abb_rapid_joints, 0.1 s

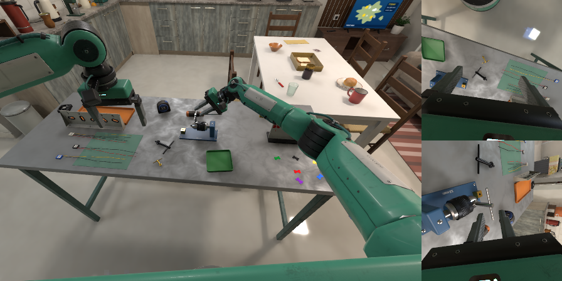R joints 70 14 -72 48 -66 58 -157, 792 12 142, 10 79 -60, 9 60 80, 28. L joints 99 50 -86 112 99 -98 62, 531 230 317, 0 0 -100, 0 100 0, 110. Torso joints 719. Camera 136 -3 659, 67 -4 -74, -5 -100 0
T_ROB_R: MoveAbsJ [70.0,14.0,-71.5,47.7,-65.6,57.7,-156.8], vmax, fine, tool0;
T_ROB_R: g_MoveTo 28.1;
T_ROB_L: MoveAbsJ [99.0,50.1,-86.0,111.6,99.3,-97.9,62.4], vmax, fine, tool0;
T_ROB_L: g_MoveTo 110.0;
Set_torso [719.3];

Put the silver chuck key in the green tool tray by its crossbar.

T_ROB_R: MoveAbsJ [69.7,11.9,-71.5,45.1,-65.8,57.3,-157.9], vmax, fine, tool0;
T_ROB_L: MoveAbsJ [99.0,50.1,-86.0,111.6,99.4,-97.9,62.5], vmax, fine, tool0;
